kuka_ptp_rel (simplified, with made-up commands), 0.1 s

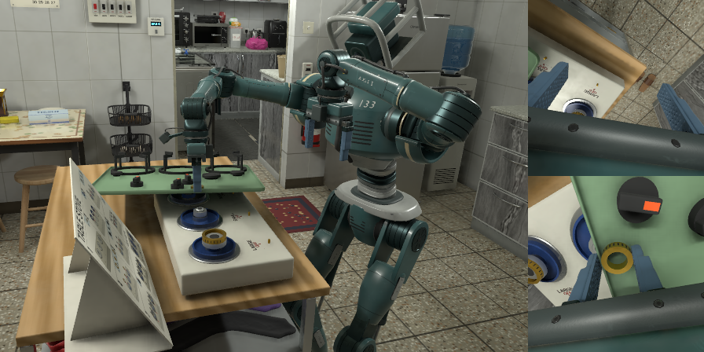R joints 102 35 -103 84 -76 75 76, 542 -147 153, 7 17 -98, -48 -86 -18, 38. L joints 113 38 -80 118 118 -102 84, 331 119 297, 0 0 -100, 0 100 0, 110. Torso joints 415. Base. Camera 1144 882 632, -59 -73 -35, -79 62 4

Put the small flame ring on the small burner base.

R: PTP_REL {A1 0.12, A2 0.36, A3 0.03, A4 0.19, A5 0.06, A6 0.13, A7 -0.17}
R: GRIP(26.1)
L: PTP_REL {A1 0.00, A2 -0.07, A3 -0.02, A4 -0.06, A5 -0.01, A6 0.00, A7 0.01}
